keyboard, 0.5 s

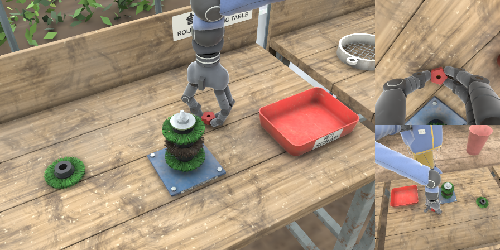R 30 720 841, 0 100 0, 92 0 -40, 28, tips 0 -26 176, 15 24 178, -15 25 177. Base. Camera 746, -3 67 74, 100 4 0

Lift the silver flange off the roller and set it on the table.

> z11 thumb 0 -4 0 index 0 4 0 middle 0 4 0
